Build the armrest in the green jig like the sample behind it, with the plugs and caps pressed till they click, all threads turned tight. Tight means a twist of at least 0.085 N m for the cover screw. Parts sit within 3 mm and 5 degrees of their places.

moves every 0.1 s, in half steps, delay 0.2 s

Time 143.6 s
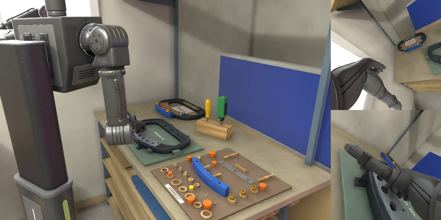C519 R462646564504594534537467587016t603509531i514540605m505537563r491534555l482532551e460594456 L371532606501600501446501416081t513510603i518411604m503410605r489410602l476412586e300520549

hold
hold
hold
hold
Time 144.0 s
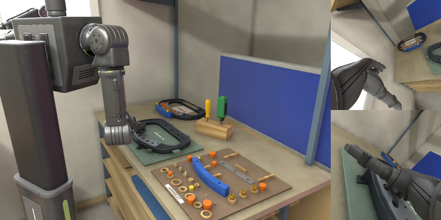C519 R461647563504594534537467587017t603509531i514541605m505537563r491534555l482532551e459594456 L371532606501600501446501416081t513510603i518411604m503410605r489410602l476412586e300520549

R500484494
R498470492
R498470492
hold
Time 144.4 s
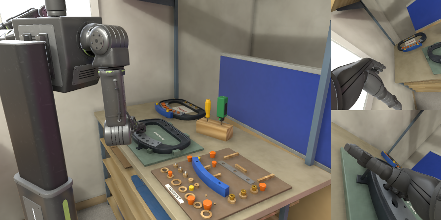C519 R461645563504594534537467587017t603509531i514541605m505537563r491534555l482532551e459594455 L371532606501600500446501416081t513510603i518411604m503410605r489410602l476412586e300520549

R500490496
hold
hold
hold
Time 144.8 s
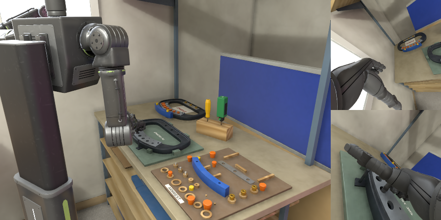C519 R461643562504594534537467587016t603509531i514540605m505537563r491534555l482532551e460594454 L371532606501600501446501416081t513510603i518411604m503410605r489410602l476412586e300520549

Re512500502
R500498500e544498510
Re581492519
Re609484530
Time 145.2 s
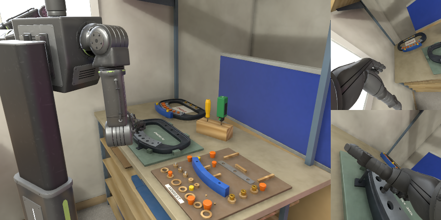C519 R461643562504594534537467587016t603509531i514540605m505537563r491534555l482532551e462594454 L371532606501600501446501416081t513510603i518411604m503410605r489410602l476412586e300520549

Re623476541
Re622468551
R502500496500502502500e618460560
R502500496e607452570
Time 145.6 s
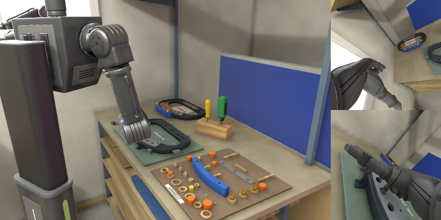C519 R461643563504594534537467587016t603509531i514540605m505537563r491534555l482532551e478591459 L371532606501600501446501416081t513510603i518411604m503410605r489410602l476412586e300520549

Re597444580
Re587438585
Re575434593
Re562430598
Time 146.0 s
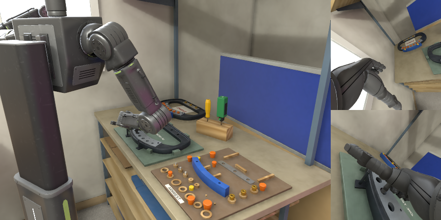C519 R461643563504594535538466586016t603509531i514540605m505537563r491534555l482532551e494584471 L371532606501600501446501416081t513510603i518411604m503410605r489410602l476412586e300520549

R502500496e548426602
Re534422607
R502498496e520420609
R504486496e517430587
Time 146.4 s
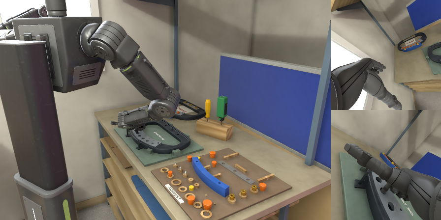C519 R461643563504594535538466586016t603509531i514540605m505537563r491534555l482532551e502573486 L371532606501600501446501416081t513510603i518411604m503410605r489410602l476412586e300520549

R504472496e516446555
R506464494496506502500e515464527
R508464492492514504500
R512468492488526506500
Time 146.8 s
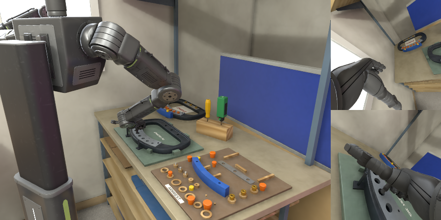C519 R461640563504594534538467586016t603509531i515540605m505537563r491534555l482532551e505564496 L371532606501600500446501416081t513510603i518411604m503410605r489410602l476412586e300520549

R514474493484534507500
R516478493480542509500
R514480491480544511500e493494516
R500484492479540513500e481430585
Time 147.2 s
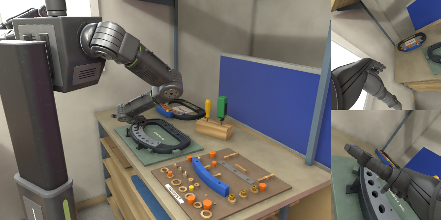C519 R464636562505596526552475581016t603509531i515540605m505537563r491534555l482532551e506562497 L371532606501600501446501416081t513510603i518411604m503410605r489410602l476412586e300520549

R512484492484536509500e476392613
R518486493486532505500e476398601
R528484493486532503500e484426563
R526484491484536505500e486446542
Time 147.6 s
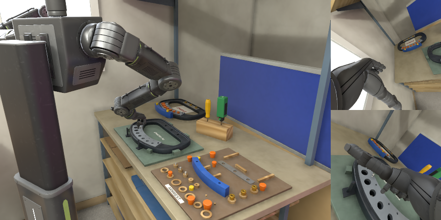C519 R465634560503599516569486571016t603509531i515540604m505537563r491534555l482532551e503551509 L371532606501600501446501416081t513510603i518411604m503410605r489410602l476412586e300520549

R524482489482540507500e487452536
R522482489480544509500e487456532
R520482491480542509500e489462526
R512486494486530507500e493474516
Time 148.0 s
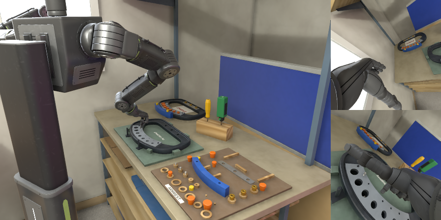C519 R469631559502600506584495554016t603509531i515540604m505537563r491534555l482532551e501544515 L371532606501600501446501416081t513510603i518411604m503410605r489410602l476412586e300520549

hold
R504496496496508502500
R502498496
hold
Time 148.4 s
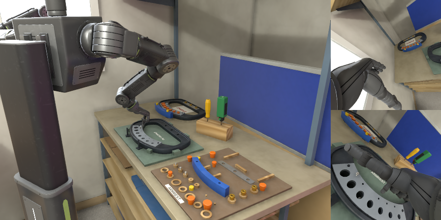C519 R470630558500600500589500545016t603509531i515540605m505537563r491534555l482532551e501540517 L371532606501600501446501416081t513510603i518411604m503410605r489410602l476412586e300519549

hold
Rt500500501i500502501
Rt495492518i499511503m500500505
Rt480483542i500528504m499507523
Rt457480557i503538502m499529539l500501499
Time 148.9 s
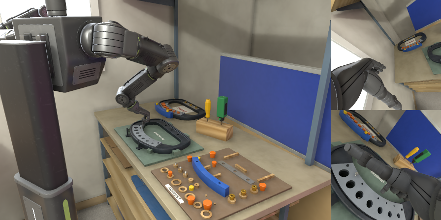C519 R470630558500600500589500545017t603509532i514541605m505537563r491534555l482532551e501540517 L371532606501600501446501416081t513510603i518411604m503410605r489410602l476412586e300519549

Rt433485554i504534499m500543537
Rt428496535i505526496m501542521
Rm502528505
Ri502507498m501516499
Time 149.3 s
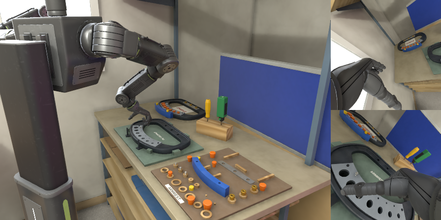C519 R470630558500600500589500545074t553486594i517579607m504567604r491534555l482533550e501540517 L371532606501600501446501416081t513510603i518411604m503410605r489410602l476412586e300519549

Rt490502500m500508499
R500500498t496504501i501496501m500495500
R500504498t497509501i501490501m500488500
R500508498t499514501i500488500m500488500
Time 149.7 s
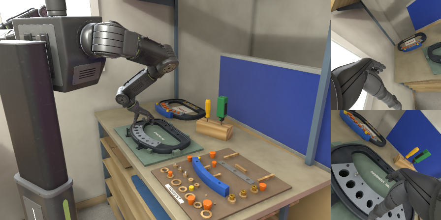C519 R470630558500600500589500545080t514490603i519588605m505588605r491534555l482533550e501540517 L371532606501600501446501416081t513510603i518411604m503410605r489410602l476412586e300519549

R502510498t500514501i500489500m500488500
R502510496t500512500i500490500m500488500
R502510496t500512500i500488500m500488500
R500512496t500512500i500489500m500489500
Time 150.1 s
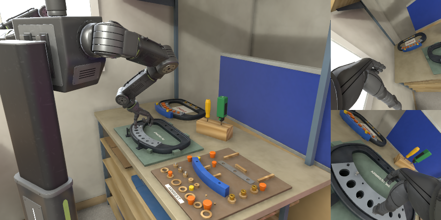C519 R470631558500600500589500545058t513504605i520575605m505574605r491534555l482533550e500541517 L371532606501600501446501416081t513510603i518411604m503410605r489410602l476412586e300519549

R500512498500498500500t500510500i500490500m500495500
R500512498t500503500i500495500m500496500
R500512498t500503500i500497500
R500512498t500504499i500497499m500496499
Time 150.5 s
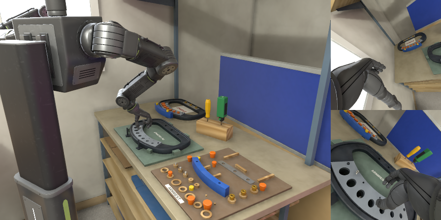C519 R470633558500600500589500545033t513516605i520562606m505562605r491534555l482533550e500543516 L371532606501600501446501416081t513510603i518411604m503410605r489410602l476412586e300519549

R502510498t500500499i500499500m500499500
R502510498t500501500
R502510496i500501500
R500512496
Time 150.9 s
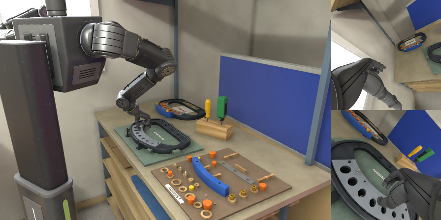C519 R470635558500600500589500546028t513518604i520559605m505559605r491534555l482533550e499544516 L371532606501600501446501416081t513510603i518411604m503410605r489410602l476412586e300519549

R500512496
R500512498
R500512498
R500512498
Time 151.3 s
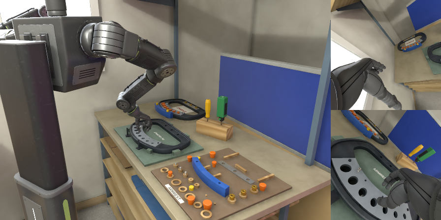C519 R470637558500600500589500546029t513519605i520560605m505560605r491534555l482533550e498545516 L371532606501600501446501416081t513510603i518411604m503410605r489410602l476412586e300519549

R500512498
R500510498
hold
hold
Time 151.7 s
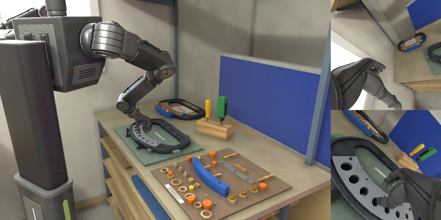C519 R470639558500600500589500546029t513519605i520560605m505560605r491534555l482533550e498547516 L371532606501600501446501416081t513510603i518411604m503410605r489410602l476412586e300519549

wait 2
R500500496
R502504496
R502508496e494502504
R502510496
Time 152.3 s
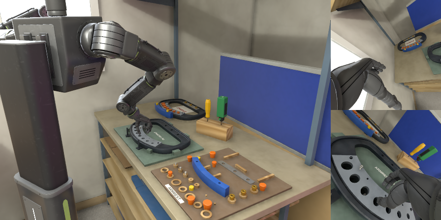C519 R470640558500600500589500546029t513519605i520560605m505560605r491534555l482533550e497547516 L371532606501600501446501416081t513510603i518411604m503410605r489410602l476412586e300519549

R500510496
R500510496
R500510496
R502510498
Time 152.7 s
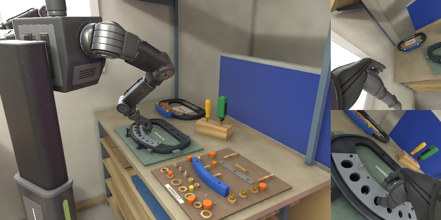C519 R470642558500600500589500546029t513519605i520560605m505560605r491534555l482533550e497548516 L371532606501600501446501416081t513510603i518411604m503410605r489410602l476412586e300520549

R502510498
hold
hold
R500500496
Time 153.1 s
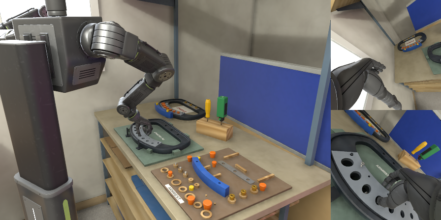C519 R470643558500600500589500546029t513519605i520560605m505560605r491534555l482533550e496549516 L371532606501600501446501416081t513510603i518411604m503410605r489410602l476412586e300520549

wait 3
Rt500504500i500497500m500496500
Rt500506500i500496500m500495500
Ri500496500m500495500
Rt500502500i500501500m500501500
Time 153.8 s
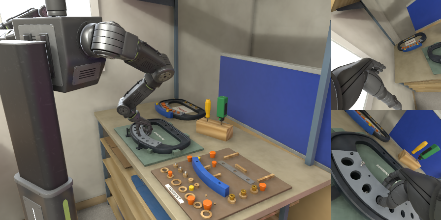C519 R470644558500600500589500546024t513521605i520558605m505558606r491534555l482533550e496549516 L371532606501600501446501416081t513510603i518411604m503410605r489410602l476412586e300520549

Rt500508498i500497499m500496498l501500499
Rt501518494i499492498m500491496r500500498l501500498
Rt503526489i498486496m499486494
Rt503525490r500500498l501500498
Rm499486495r500500498l501500498
Rr500500498
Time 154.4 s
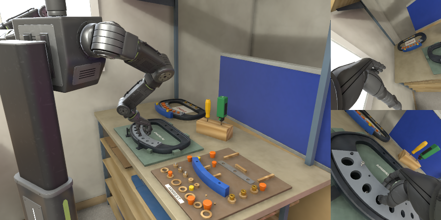C519 R470644558500600500589500546020t513524604i519557605m505557605r492534553l483533548e496549516 L371532606501600501446501416081t513510603i518411604m503410605r489410602l476412586e300520549

Rr500500498l500500498
hold
Ri499487496r500500498l500500498
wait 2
R500496498r500501498l500501498
R500494498
hold
R500492498
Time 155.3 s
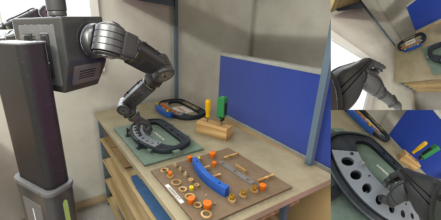C519 R470643558500600500589500546020t513524604i520557605m505557605r492534549l482534544e496549516 L371532606501600501446501416081t513510603i518411604m503410605r489410602l476412586e300520549

R500492498t502524490r500501499l500501499
R500492498
hold
hold
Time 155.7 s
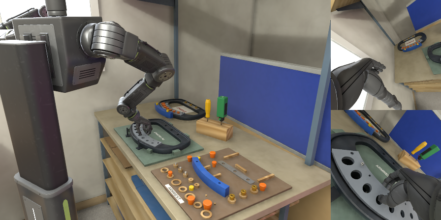C519 R470643558500600500589500546020t513524604i520557605m505557605r492535548l482535543e497549516 L371532606501600501446501416081t513510603i518411604m503410605r489410602l476412586e300520549

hold
R500496496
R500494496498500498500
R500492498
R500492498
R500490498498500498500
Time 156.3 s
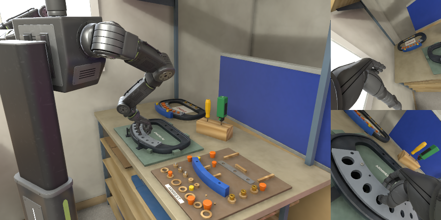C519 R470642558500600499589500546020t513524604i520557605m505557605r492535547l482535543e497548516 L371532606501600501446501416081t513510603i518411604m503410605r489410602l476412586e300520549

R500492498496500498500
hold
hold
hold
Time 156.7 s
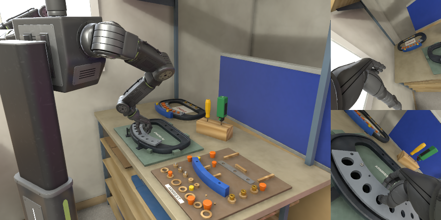C519 R470641558501600498589500546020t513524604i520557605m505557605r492535547l482535543e496548516 L371532606501600501446501416081t513510603i518411604m503410605r489410602l476412586e300520549

hold
R502496496504500502500
R502494496506500502500
R502494496508500504500
R502494496
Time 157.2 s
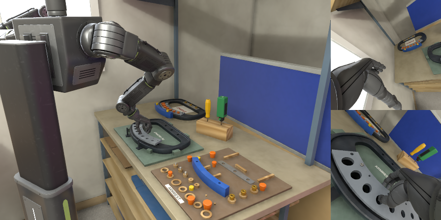C519 R470641558501600498589500546020t513524604i520557605m505557605r492535547l482535543e497548516 L371532606501600501446501416081t513510603i518411604m503410605r489410602l476412586e300520549

R500494496506500502500
R500496496
hold
hold
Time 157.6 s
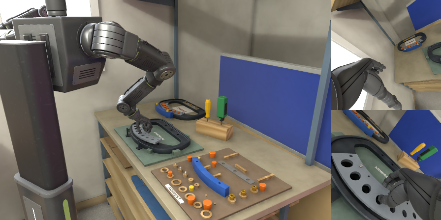C519 R470640558499600501589500546020t513524604i520557605m505557605r492535547l482535543e498547515 L371532606501600501446501416081t513510603i518411604m503410605r489410602l476412586e300520549

hold
R502496498496500498500
R500494498492500498500
R500494498490500496500
R498494498490500496500e485492513
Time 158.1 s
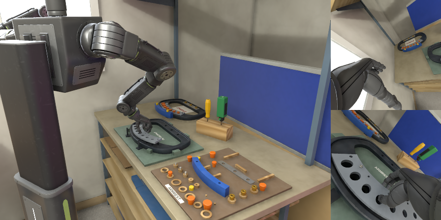C519 R470640558500600500589500546020t513524604i520557605m505557605r492535547l482535543e498547516 L371532606501600501446501416081t513510603i518411604m503410605r489410602l476412586e300520549

R498494500490500494500
R500492500490500494500
R500494500490500496500
R500494498
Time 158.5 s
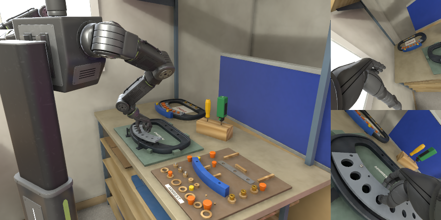C519 R470639558503600494589500546020t513524604i520557605m505557605r492535547l482535543e496546517 L371532606501600501446501416081t513510603i518411604m503410605r489410602l476412586e300520549

R500496498496500498500
hold
hold
hold
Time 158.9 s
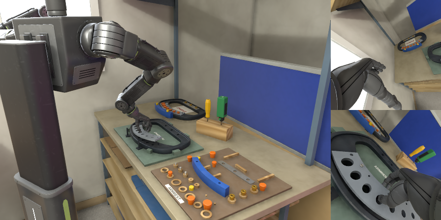C519 R470639558504600491589500546020t513524604i520557605m505557605r492535547l482535543e495546518 L371532606501600500446501416081t513510603i518411604m503410605r489410602l476412586e300520549

R500496496
hold
hold
hold
R502494496
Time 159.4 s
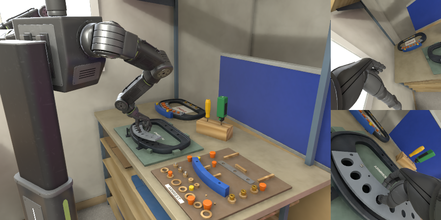C519 R470639558505600491589500546020t513524604i520557605m505557605r492535547l482535543e495546518 L371532606501600500446501416081t513510603i518411604m503410605r489410602l476412586e300520549

hold
hold
R500496498
hold
